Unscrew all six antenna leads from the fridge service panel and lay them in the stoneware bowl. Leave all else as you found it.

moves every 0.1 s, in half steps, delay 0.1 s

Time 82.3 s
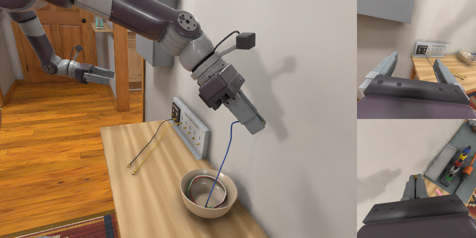C527 R542554346569565469458501409007e436499358 L435578489598518504505496400094e357508463

R524554542
R505550559
R490546565
R479546566
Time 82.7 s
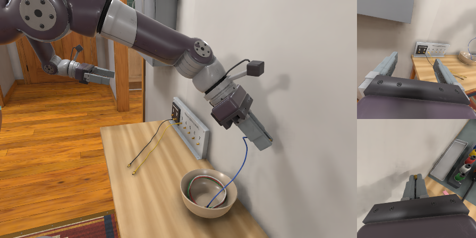C527 R549566353570565469458501409007e443510362 L435578489598518504505496400094e357508463

R472548564
R464548561502500502500
R457550554501500504500
R447554538503498507500
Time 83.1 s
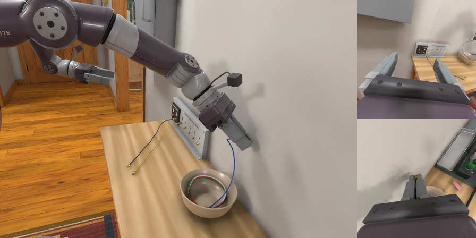C527 R544576368570565469458501409007e441514369 L435578489598518504505496400094e357508463

R440558521503498507500
R437556500503500509500
R438558482503502509500
R445560467504500511500
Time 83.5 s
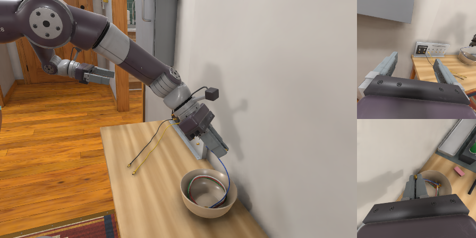C527 R532587373567568471459501409007e437514371 L435578489598518504505496400094e357508463

R453560454506500513500
R468562448507500517500
R484566447507500521500
R503564456509500522500
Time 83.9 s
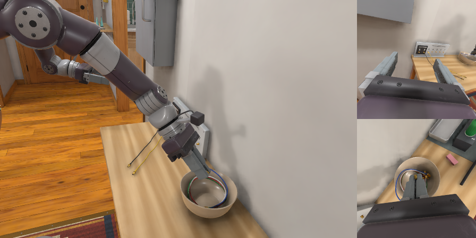C527 R522600365560575474459501409007e435514367 L435578489598518504505496400094e357508463

R517560470509500520500
R521550481508500515500
R518536489504500511510
R511518496503500505500
